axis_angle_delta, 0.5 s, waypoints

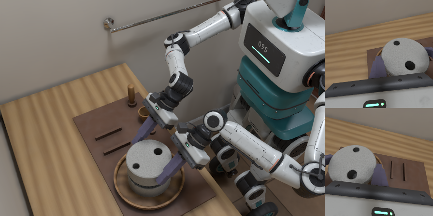R 631 35 974, 64 6 -77, 13 -99 4, 0. L 614 204 975, 68 7 -73, 6 -100 -3, 0. Base. Camera 836 663 1869, -29 -61 -74, -91 41 2

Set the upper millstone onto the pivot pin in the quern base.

right position: -0.7 2.3 -1.6; rotation: 0.61 -0.31 0.73 3.6
left position: -0.3 -2.4 -1.7; rotation: -0.47 -0.33 -0.82 4.2
